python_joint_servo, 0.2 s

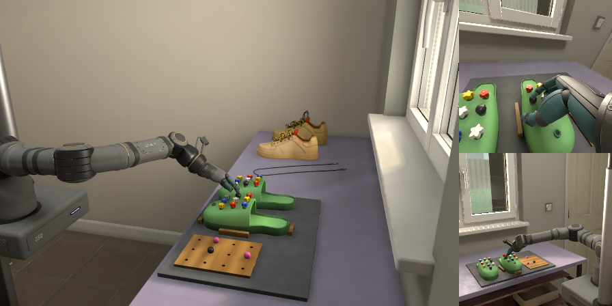R joints 15 84 82 86 -136 70 134, 615 276 112, 40 47 -79, 79 -62 4, 22, tips 13 15 105, 17 64 105, 5 36 62. Torso joints 558. Base. Camera 919 -798 617, -26 91 -33, 96 27 -1
arm.servo_j([0.256, 1.469, 1.436, 1.502, -2.375, 1.224, 2.344])
arm.gripper.move(0.022)
arm.move_thumb(0.013, 0.015, 0.105)
arm.move_index(0.017, 0.064, 0.105)
arm.move_middle(0.005, 0.036, 0.062)
torso.move(0.558)
base.move(0.000, 0.000, 0.000)

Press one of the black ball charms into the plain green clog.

arm.servo_j([0.239, 1.495, 1.424, 1.462, -2.354, 1.203, 2.327])
arm.gripper.move(0.021)
arm.move_thumb(0.013, 0.015, 0.104)
arm.move_index(0.011, 0.062, 0.106)
torso.move(0.557)
